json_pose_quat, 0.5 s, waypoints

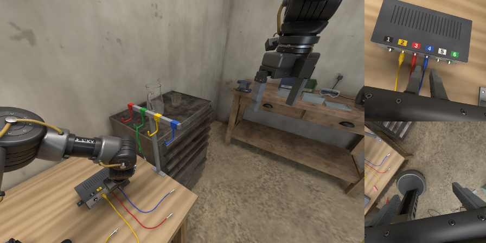R 391 -354 481, 0 0 -100, 0 -100 0, 110. L 588 134 71, 39 28 -88, 59 -81 0, 20. Base. Camera 136 -26 635, 81 -25 -53, -29 -96 0
{"right": {"position": [0.391, -0.354, 0.481], "rotation": [0.001, -1.000, 0.000, -0.001], "gripper": 0.110}, "left": {"position": [0.588, 0.134, 0.071], "rotation": [0.074, -0.921, -0.300, -0.235], "gripper": 0.020}, "base": [0.000, 0.000, 0.000]}

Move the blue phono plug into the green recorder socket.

{"right": {"position": [0.391, -0.353, 0.481]}, "left": {"position": [0.604, 0.146, 0.035]}}
